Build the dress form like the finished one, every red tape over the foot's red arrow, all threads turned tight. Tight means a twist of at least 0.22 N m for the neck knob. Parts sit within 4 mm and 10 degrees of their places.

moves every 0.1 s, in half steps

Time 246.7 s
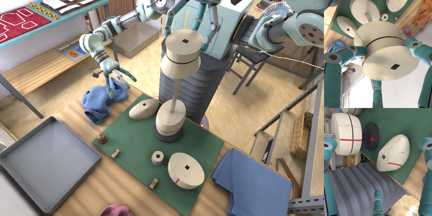C554 R464649385559564451468574559142t500419646i571541646m429541647e434631481 L523566359483595474556487418082t500558646i524484645m449469647e582532329

Lt500469496i479515490m530528493
hold
L506498500
L508498500
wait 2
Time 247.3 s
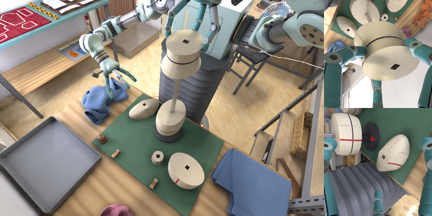C554 R464649385559564451468574559142t500419646i571541646m429541647e434631481 L524566358483595474556487418082t500558646i524484645m449469647e582532329

hold
Li480515490
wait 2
L503502503
L505508503
L505512505498500500500
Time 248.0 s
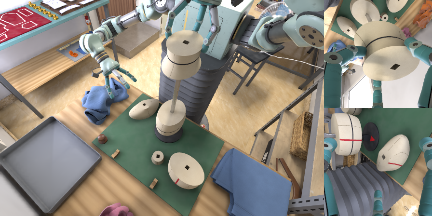C554 R464649385559564451468574559142t500419646i571541646m429541647e434631481 L524567359484595474556487418082t500558646i524484645m449469647e582533328

L505514505i481514491m529528493
L505516505
L505518505
L503522503
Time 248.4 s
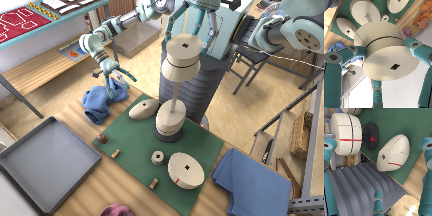C554 R464649385559564451468574559142t500419646i571541646m429541647e434631481 L524570359484595473556486418082t500558646i524484645m449469647e581534327

L503524503
L504526501
L504526501
L504526501
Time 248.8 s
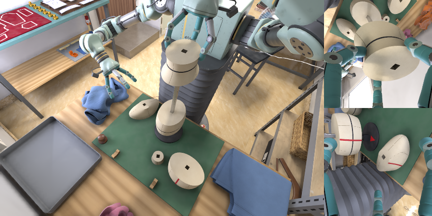C554 R464649385559564451468574559142t500419646i571541646m429541647e434631481 L524574359484595473556486418082t500558646i524484645m449469647e579537326

L504530501t500468495i482514492
L504544501
L504560501
L504582501
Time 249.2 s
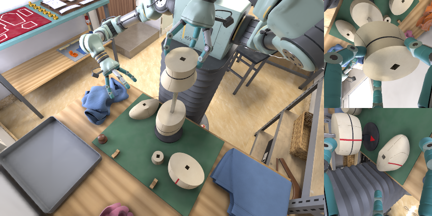C554 R464649385559564451468574559142t500419646i571541646m429541647e434631481 L524582359484595473556486418082t500558646i525484646m449469647e578542324

L504598501
L504610501
L503616503
L503618503
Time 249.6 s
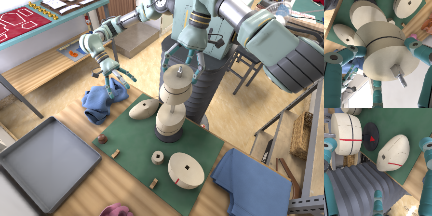C554 R464649385559564451468574559142t500419646i571541646m429541647e434631481 L524600359484595473556486418082t500558646i525484646m449469647e574554319

L503618503
L503616503t500469496i483514492m529529493
L504612501
L504602501
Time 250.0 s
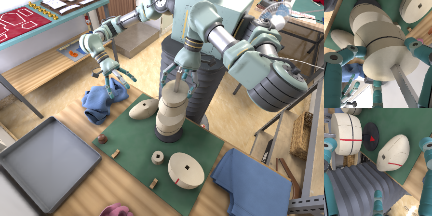C554 R464649385559564451468574559142t500419646i571541646m429541647e434631481 L524619359484595473556486418082t500558646i525484646m449469647e571568316

L504590501
L503574503
L503558503
L504544501
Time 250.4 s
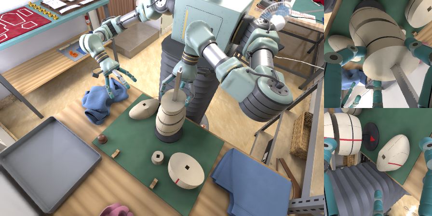C554 R464649385559564451468574559142t500419646i571541646m429541647e434631481 L524631359484595473556486418082t500558646i525484646m449469647e569577315

L504532501
L504518501i484514493
hold
hold
